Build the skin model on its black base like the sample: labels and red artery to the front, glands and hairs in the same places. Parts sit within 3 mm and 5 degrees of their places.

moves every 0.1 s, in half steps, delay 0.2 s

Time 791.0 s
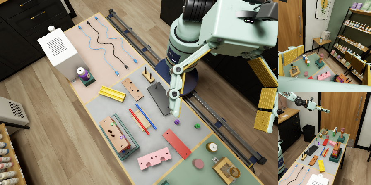C568 R536580263481536409402489515176e571486438

hold
B500497500
B500490500
B500480500
B500470500
B500461500
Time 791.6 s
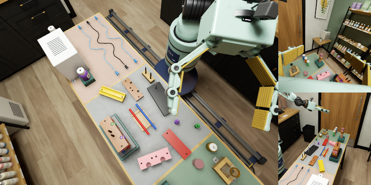C568 R533580266481537409402489516176e568486441

B500452500
B500445500
B500440500
B500437499
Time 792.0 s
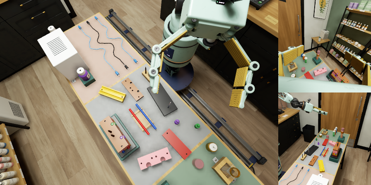C568 R522580281481537409402489516176e557486456

B500435499
B500433500
B500434500
B500437500
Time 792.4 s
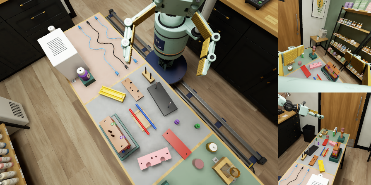C568 R507580300481536409402489516176e545486472

B500441500
B500446500
B500453500
B500462500
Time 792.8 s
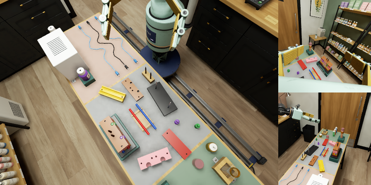C568 R490580323482536409402489515176e525486497

B500471500
B500480500
B500490500
hold
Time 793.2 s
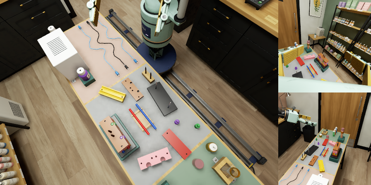C568 R482580332482536409402489515176e518486506

hold
hold
hold
hold
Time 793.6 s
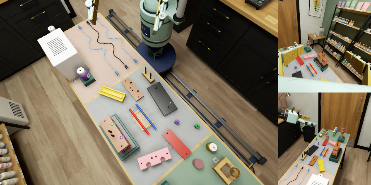C568 R481580333481536409402489515176e517486508

R504512494504498502460
R511528485508496501460
R520554471516494503460
R526572464520492505460
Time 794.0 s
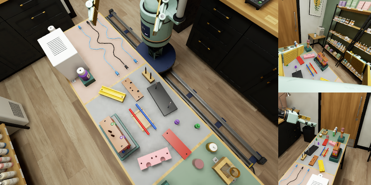C568 R482583332482539410402488514166e516486506

R522562468518494505460
R511530485510496501460
R506502500502498500460
R500498502500500500465
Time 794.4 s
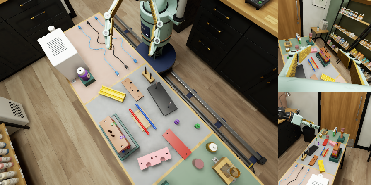C568 R486594326485549414402484508108e514487496

hold
R502498500
hold
hold
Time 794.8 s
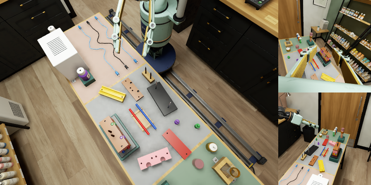C568 R486594327484549414402484509073e515487496

R498500500
hold
R494500500 B500501502
R490500503 B500500503
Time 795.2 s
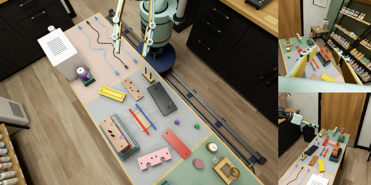C568 R486594326485549414402484508073e515487496

R488500503500502500500 B500500505
R484500505 B500500506
R482500503500504500500 B500500507
R476500504 B500500508
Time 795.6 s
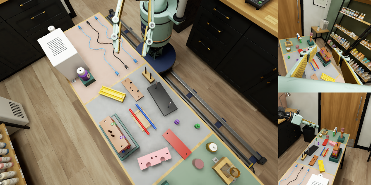C568 R486594327485548414402484508073e515487496

R474500506500504500500 B500500510
R470500506500504500500 B500500511
R468500506500506500500 B500500512
R462500507500506500500 B500500513
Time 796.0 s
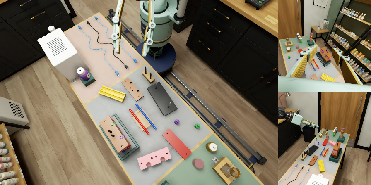C568 R486594326485549414402484508073e515487496

R460500507500506500500 B500500515
R457500509500508500500 B500500516
R457500511500508500500 B500500517
R453500511500508500500 B500500517
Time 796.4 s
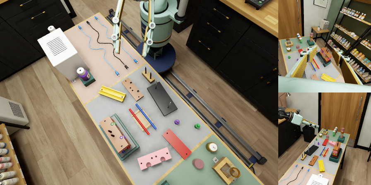C568 R486594326485549414402484508073e515487496

R449500510500508500500 B500500518
R447500510500508500500 B500500519
R445500512500510502500 B500500521
R441500512500510502500 B500500522
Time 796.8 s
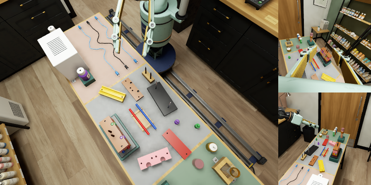C568 R486594326486549414402485508073e515487496

R441498514500510500500 B500500522
R437500513500510500500 B500500522
R439500514500510500500 B500500523
R435500513500512502500 B500500524
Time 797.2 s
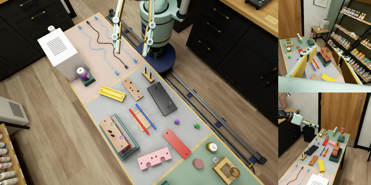C568 R486594326486549414402484508073e515487496

R433500515500512502500 B500500524
R433500515500512500500 B500500525
R431500515500510500500 B500500525
R431500515500510500500 B500500526
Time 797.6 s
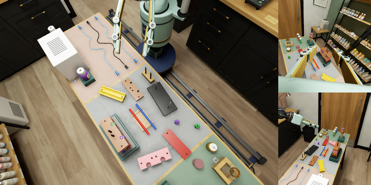C568 R486594326485549414402484508073e516487496

R429500515500512502500 B500500526
R431500515500514498500 B500500526
R429500515500512502500 B500500526
R427500515500512502500 B500500526
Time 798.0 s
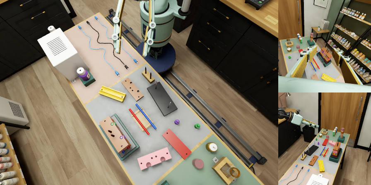C568 R487594326486549414401485508074e516486495

R431500515500512502500 B500500526
R429500515500512500500 B500500526
R429500515500512500500 B500500526
R431498517500512502500 B500500525
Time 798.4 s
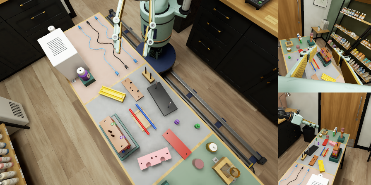C568 R487594326486549414402484508073e517486495

R433500515500514498500 B500500525
R433500515500512502500 B500500525
R433500513500510502500 B500500524
R435500515500510502500 B500500524
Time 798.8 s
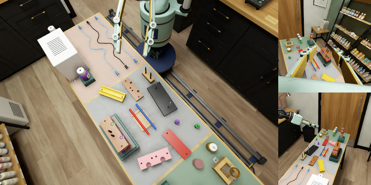C568 R487594326485549414402485508073e517486495

R437500515500510500500 B500500523
R439500512500512498500 B500500523
R441498512500512498500 B500500522
R443500512500512498500 B500500521
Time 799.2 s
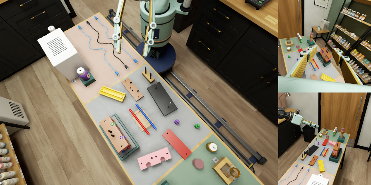C568 R487594326486548414402483507073e518486495

R445500512500512498500 B500500520
R447500510500510500500 B500500519
R451498510500508502500 B500500518
R451498512500508502500 B500500518
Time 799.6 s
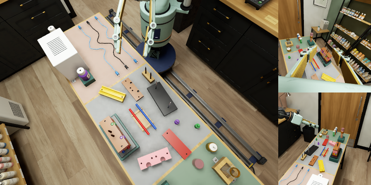C568 R487594326485549414402484508073e518486495

R455500509500508502500 B500500517
R457500509500508500500 B500500516
R460500507500506500500 B500500514
R465500509500506500500 B500500513
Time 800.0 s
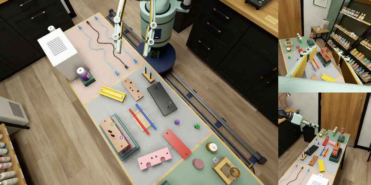C568 R487594326485549414402484508073e519486495

R468500506500506500500 B500500512
R470500506500506500500 B500500511
R472500506 B500500509
R476500504500504502500 B500500508
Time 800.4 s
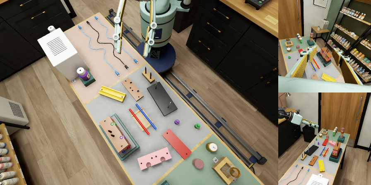C568 R487594326485549414402484508073e519486495

R480500503 B500500507
R486500503500504500500 B500500506
R488500503 B500500504
R492500503 B500500503
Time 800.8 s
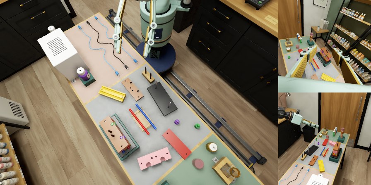C568 R487594326484548414402484509073e519486495

hold
hold
hold
hold
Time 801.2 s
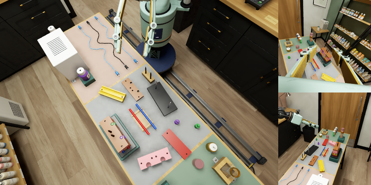C568 R487594326484548414402484509073e519486495

hold
R504512494504498502500
R509526487508496501500
R518550473514494503500
R527568462520492505500
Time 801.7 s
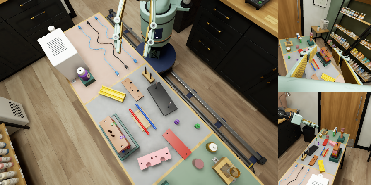C568 R487595326485550415402483507073e519487493

R531582454525490506500
R531582456524488504500
R537582453524486504500
R542586449526486504500
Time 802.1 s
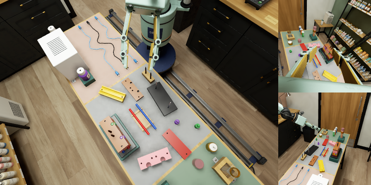C568 R492608319487560421402479500073e517488481

R542590445526484502500
R544588445524484502500
R546588445522482500500
R546586445522482500500
